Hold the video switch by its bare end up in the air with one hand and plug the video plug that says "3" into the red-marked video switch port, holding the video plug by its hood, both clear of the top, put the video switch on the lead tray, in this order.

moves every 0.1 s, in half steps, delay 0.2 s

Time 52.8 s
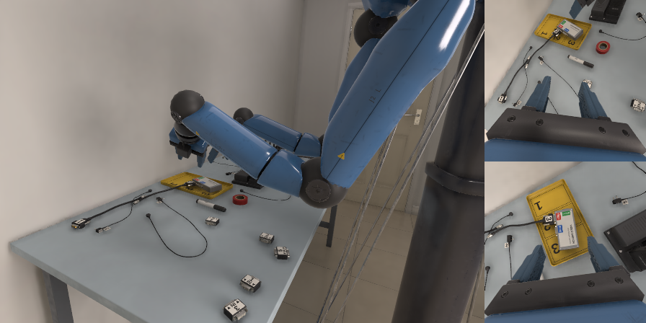C517 R480584516458580544573501569078e579555466 L467562437489571570594531484052e542551367

done
